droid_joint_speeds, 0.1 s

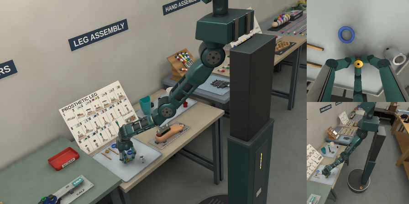R joints -43 36 33 -42 -50 -104, 486 297 22, 0 0 -100, -98 19 0, 19, tips 0 -16 152, 16 9 152, -16 9 152. Torso joints 745. Base. Camera -624 991 1119, 66 -57 -50, -71 -70 -14

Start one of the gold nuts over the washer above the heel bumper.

[0.00, 0.02, -0.04, -0.01, 0.01, 0.02, 0.97, 0.000, 0.000, 0.000, 0.000, 0.000, 0.000, 0.000, 0.000, 0.000, 0.000, 0.000, 0.000, 0.00]
